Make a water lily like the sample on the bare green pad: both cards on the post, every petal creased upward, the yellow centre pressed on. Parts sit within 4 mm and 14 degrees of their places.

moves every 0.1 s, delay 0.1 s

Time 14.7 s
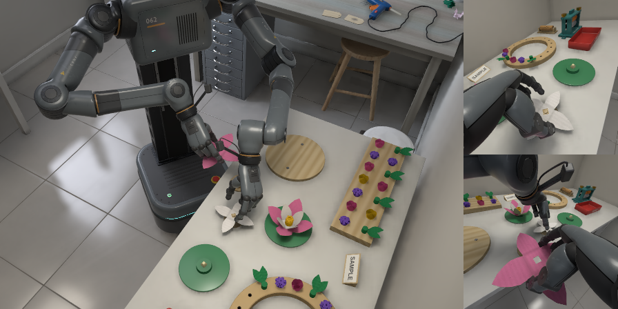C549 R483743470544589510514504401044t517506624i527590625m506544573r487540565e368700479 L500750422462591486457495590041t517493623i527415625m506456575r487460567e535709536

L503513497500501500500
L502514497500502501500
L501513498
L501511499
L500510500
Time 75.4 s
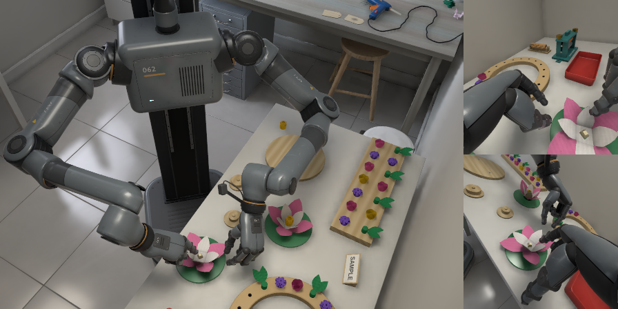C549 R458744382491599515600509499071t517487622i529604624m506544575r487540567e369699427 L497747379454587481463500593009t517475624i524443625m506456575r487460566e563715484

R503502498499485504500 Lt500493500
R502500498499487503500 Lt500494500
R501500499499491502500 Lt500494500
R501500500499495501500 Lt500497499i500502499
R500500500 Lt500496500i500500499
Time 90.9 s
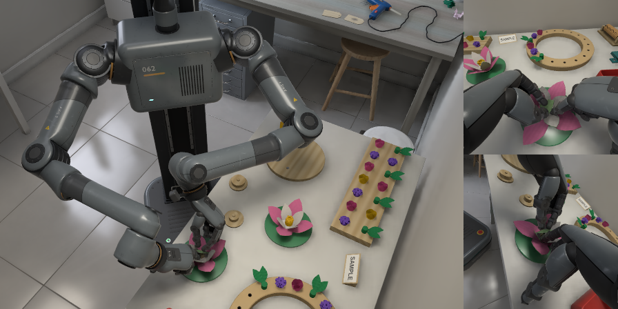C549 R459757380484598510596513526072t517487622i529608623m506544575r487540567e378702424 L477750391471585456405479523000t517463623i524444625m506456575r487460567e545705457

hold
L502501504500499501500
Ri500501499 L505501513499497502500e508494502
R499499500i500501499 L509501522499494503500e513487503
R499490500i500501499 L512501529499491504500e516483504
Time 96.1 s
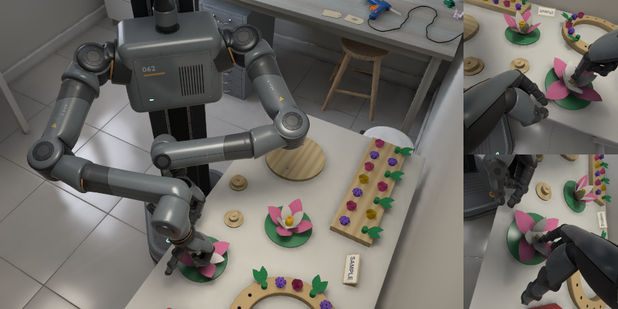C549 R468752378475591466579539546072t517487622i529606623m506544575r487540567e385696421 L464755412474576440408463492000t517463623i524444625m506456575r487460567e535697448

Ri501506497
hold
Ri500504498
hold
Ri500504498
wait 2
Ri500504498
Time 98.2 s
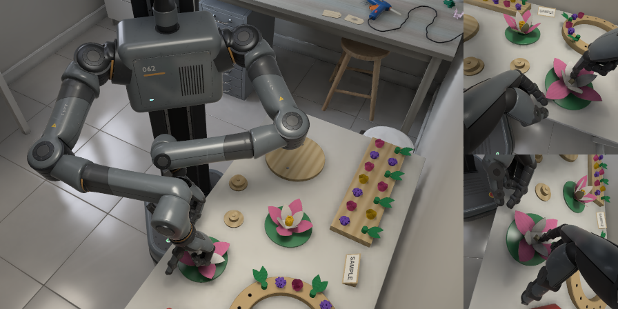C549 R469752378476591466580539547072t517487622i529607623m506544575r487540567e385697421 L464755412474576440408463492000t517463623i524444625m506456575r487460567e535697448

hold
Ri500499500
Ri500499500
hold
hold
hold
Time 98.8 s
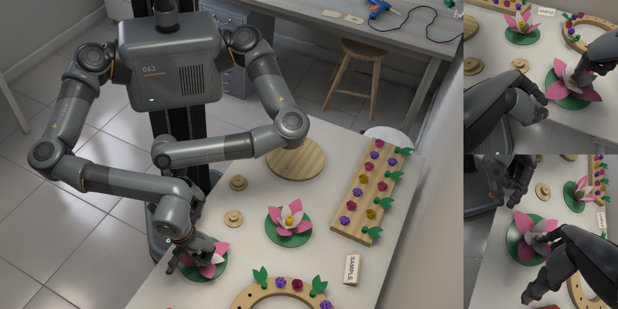C549 R469752378476591466580539547071t517487622i529604624m506544575r487540567e385697421 L464755412474576440408463492000t517463623i524444625m506456575r487460567e535697448

hold
hold
hold
Ri500502499
hold
hold
hold
hold
hold
Ri500503499
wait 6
Ri500500499
hold
hold
hold
hold
hold
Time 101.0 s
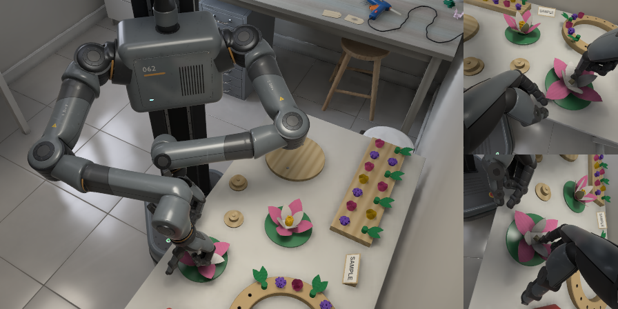C549 R469752378476591466580539546071t517487622i529605624m506544575r487540567e385697421 L464755412474576440408463492000t517463623i524444625m506456575r487460567e535697448

Ri500502499
hold
Ri500503498
hold
Ri500504498
Ri500504498
Ri500505497
hold
hold
Ri500505497
Ri501506497
hold
Ri501506497
Ri501506497
hold
Ri501506497
Ri501506497
Ri501506497
Ri501506497
hold
Ri501506496
hold
hold
Ri501507496
Ri501507496
Ri501507496
Ri501506496
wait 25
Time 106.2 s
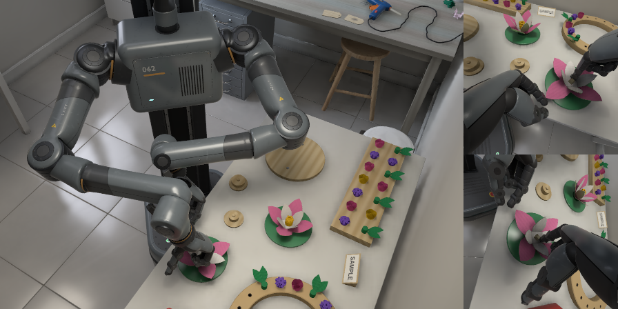C549 R469752378475591466579539546072t517487622i529607623m506544575r487540567e385697421 L464755412474576440408463492000t517463623i524444625m506456575r487460567e535697448

hold
Ri501506497
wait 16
Ri500505497
hold
hold
hold
L505506500500506500500e509491501
L510512502501513500500e517483503
L513514502501516500500e522484506
L513513502500515501500
Ri501506497 L509508497500509501500
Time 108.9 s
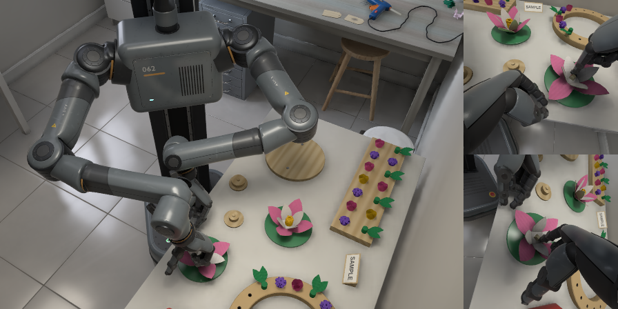C549 R469752378475591466580539546072t517487622i529607623m506544575r487540567e385697421 L468760413462576447408462512000t517463623i524444625m506456575r487460567e544691450

L506502491
L504500488
L504498488
L504491488
L504483487
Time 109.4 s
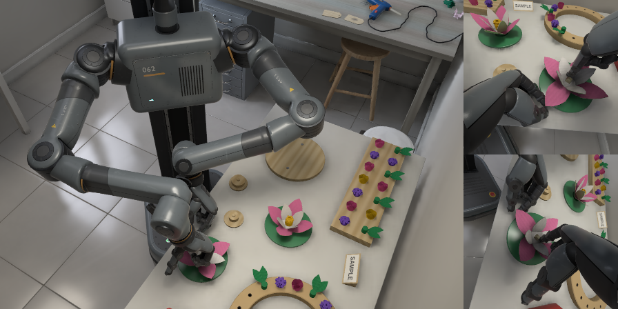C549 R469752378475591466580539546072t517487622i529607623m506544575r487540567e385697421 L470759408461576448409462514000t517463623i524444625m506456575r487460567e546689451

L502479486
L501480484
L503484482
L505489482
L504494487
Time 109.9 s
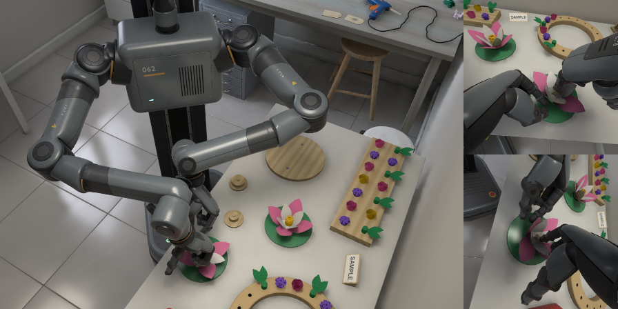C549 R468752378475591466580539546072t517487622i529607623m506544575r487540567e385697421 L472749399461576448408462514000t517463623i524443625m506456575r487460567e547683451

L502499497
L500506517
R499505500 L499511534
R499498501 L498499529
R500489501 L499485514
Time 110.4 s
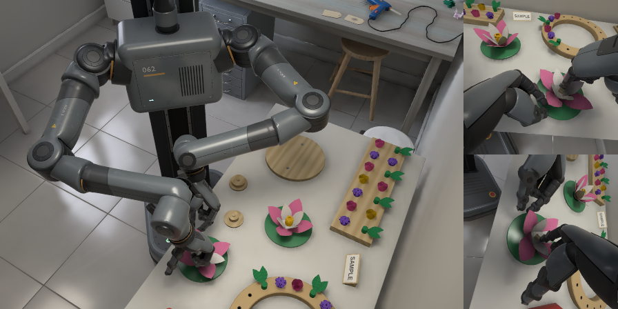C549 R468752378475591466579540546073t517487622i529608623m506544575r487540567e385696421 L472750408460576448409462514000t517463623i524444625m506456575r487460567e549684452

R500479500 L499487504
R499475500i500499500 L498495501
R499484500i500497501
Ri500497501 L500500500
hold
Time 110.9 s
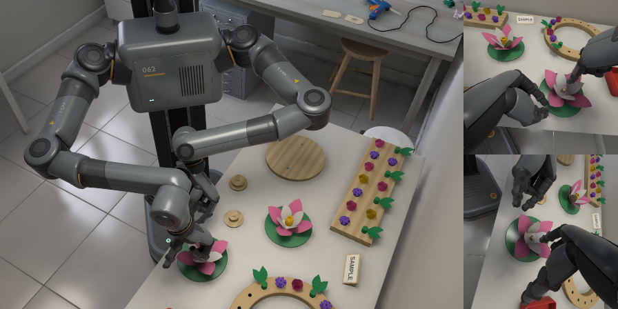C549 R468743378474590465579541546070t517487622i529603624m506544575r487540567e384693420 L471747409461576448409462514000t517463623i524444625m506456575r487460567e549682452

R501500500
hold
hold
hold
L500500501
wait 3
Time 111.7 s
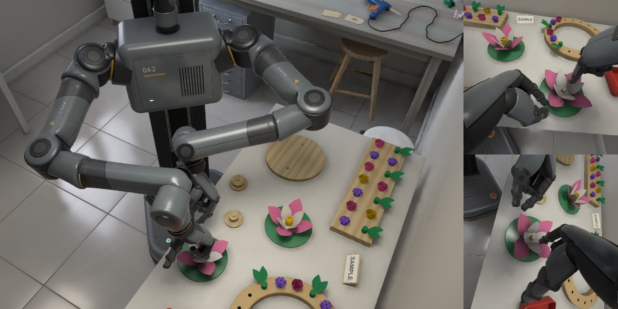C549 R468743378474590465579541546070t517487622i529603625m506544575r487540567e385693420 L471747410460576448409462514000t517463623i524444625m506456575r487460567e549682452

hold
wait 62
R497499501500503499500 L498492495500504499500
R495498502500507497500 L498485489500509499500
R493497504500511496500 L501484484500514500500
R490496505501514495500 L506487482500517501500
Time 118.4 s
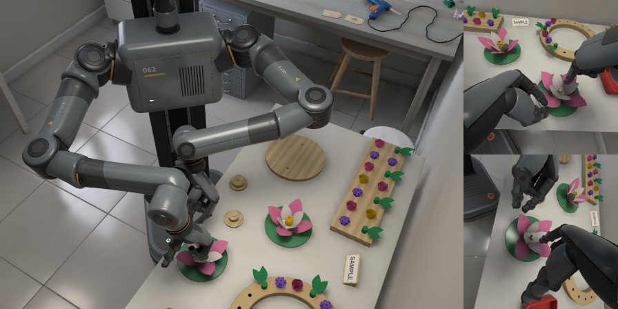C549 R467743378474591467583539540071t517487622i529604624m506544575r487540567e381694421 L471743406457576452410463523000t517463623i524444625m506456575r487460567e551678454

R490496506501516495500 L511491483500518501500
R491497506501516495500 L514495486500518500500
R491498506501516494500e481500508 L517498490500518500500
R492499506500516494500 L518500493500518500500
R493500507500516495500 L519500494500519501500
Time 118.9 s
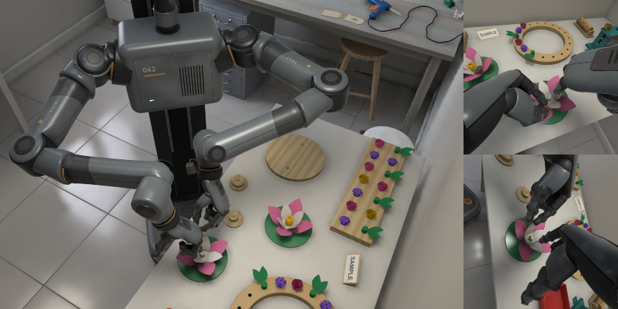C549 R462741382475594476595529513071t517487622i529604624m506544575r487540567e370695425 L477739399443576470423463551000t517463623i524444625m506456575r487460567e563673465

R495502508501516495500 L520500495500519501500
R496503508501516494500 L520500496500518500500
R497504509500516494500 L519500497501518500500
R497505509500515495500 L519500498500519500500
R498505508501514495500 L519500498500519500500
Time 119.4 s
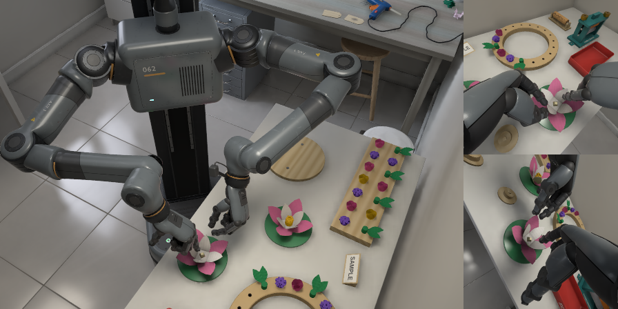C549 R459743387479596484597519484071t517487622i529604624m506544575r487540567e363699430 L488739398436576492445462575000t517463623i524444625m506456575r487460567e571671477

R498504506501512496500 L520501498500519501500
R498502504500508498500 L519501498500519501500
R499501503500504499500 L518503498500518500500
L516507499500519500500
L513515500499519501500
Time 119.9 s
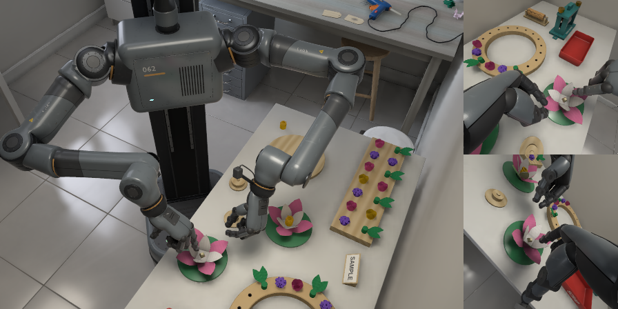C549 R459744390481598488594514468071t517487622i529604624m506544575r487540567e361701432 L498740398437576514474462589000t517463623i524444625m506456575r487460567e574675483

L509521501499517501500
L505523503500514500500
L501521503500510500500
L499513502500506500500
hold
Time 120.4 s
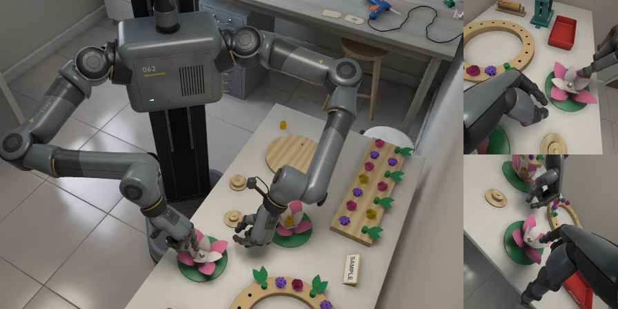C549 R459744389481598488594514468071t517487622i529604624m506544575r487540567e361701432 L502751399442576530498462593000t517463623i524444625m506456575r487460567e573684481

hold
hold
hold
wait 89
R501511500 L500509500
R502522500500499500500 L500518500
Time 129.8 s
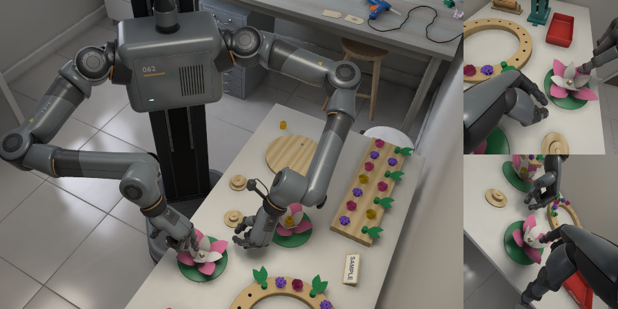C549 R459744389481598488594514468071t517487622i529604624m506544575r487540567e361702433 L502752399443576530499462593000t517463623i524444625m506456575r487460567e573684481

R501525500 L500522500499499500500
R500523500 L500521498
R500518500 L494512494
R500511500 L489501490
R500507501i500503499 L487489489
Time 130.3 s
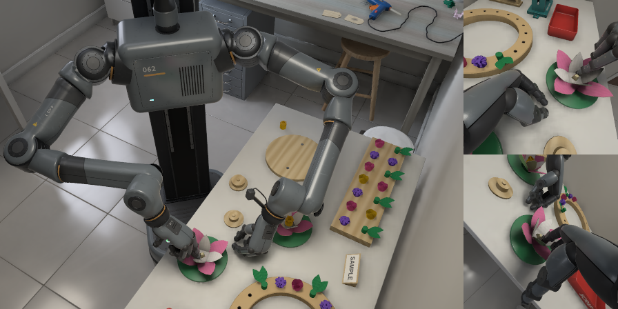C549 R459756389482598488594514469070t517487622i529602625m506544575r487540567e362706434 L500761397442576529499463593000t517463623i524444625m506456575r487460567e570689478

L488481489
Ri500504498 L487478491
Ri500503499 L483478495e496487490
L479484495e494489488
L479491495
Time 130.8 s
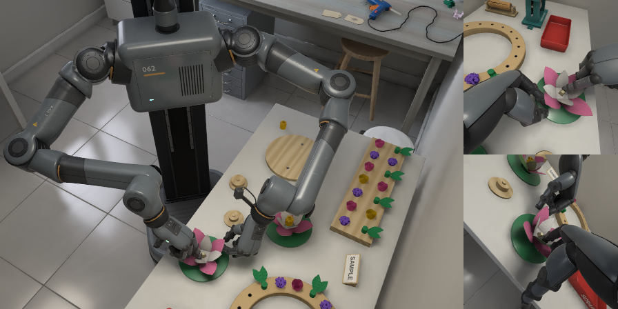C549 R460756389483598487594512469072t517487622i529606624m506544575r487540567e361707435 L492750393442576529498463593000t517463623i524444625m506456575r487460567e568684472

L486496496
hold
Ri500499500 L504502500499502500500
Ri500499500 L513505501498503499500
L523507502496503499500
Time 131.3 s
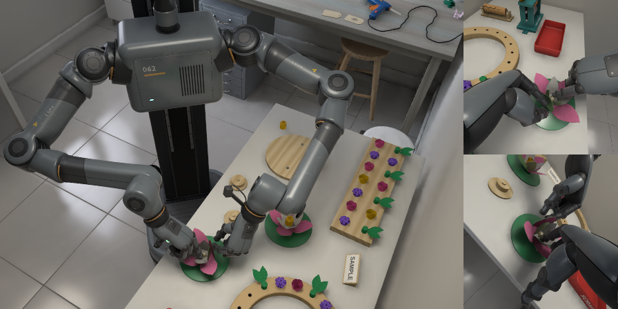C549 R460756389484598487594512469073t517487622i529607623m506544575r487540567e361707435 L489749392443577529499464593000t517463623i524444625m506456575r487460567e567684471

Ri500498501 L528509500495504498500
Ri500497501 L517508489494506497500
Ri499496501 L502506476493507497500
Ri500497501 L494505472492506497500
Ri500497501 L493504474493505497500
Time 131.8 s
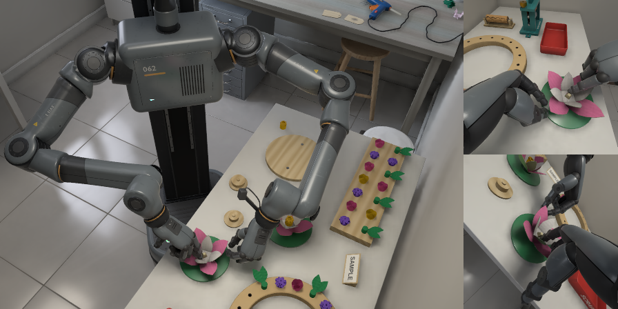C549 R460756389484598487594512469072t517487622i529607623m506544575r487540567e361707435 L497753386450583526508475596000t517463623i524444625m506456575r487460567e566688470

L490501484496503498500
Ri499495502 L485498494
L480493501
L476489506
L475490509
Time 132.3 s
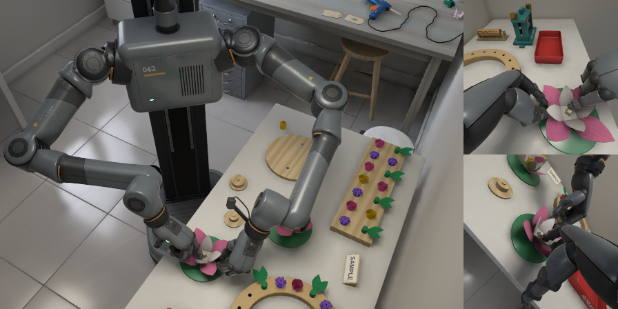C549 R460756389484598487594512469072t517487622i529606623m506544575r487540567e361707435 L489752381453585523511479597000t517463623i524444625m506456575r487460567e562688465

Ri499495501 L476496511
L484499508
L493501503e499496498
Le498497497
Lt503501501
